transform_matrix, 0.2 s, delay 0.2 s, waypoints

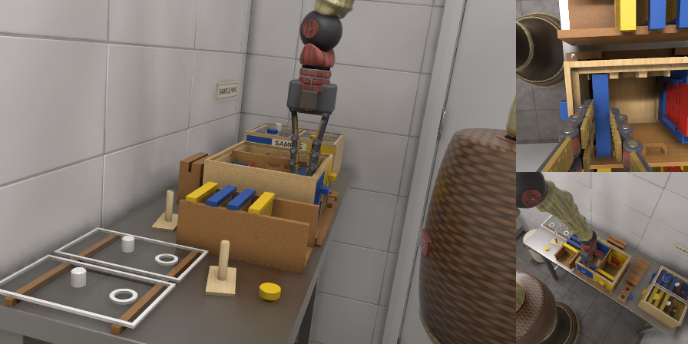R 424 -209 122, 0 0 -100, 99 -11 0, 19. Base. Camera 384 802 349, 13 -96 -24, -98 -15 11
matrix: 0.107 0.994 0.000 0.424 0.994 -0.107 0.004 -0.209 0.004 0.000 -1.000 0.122; gripper: 0.019
base: 0.000 0.000 0.000

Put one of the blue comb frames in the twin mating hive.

matrix: 0.112 0.994 0.005 0.423 0.994 -0.112 -0.002 -0.209 -0.001 0.005 -1.000 0.121; gripper: 0.024
base: 0.001 0.000 0.000
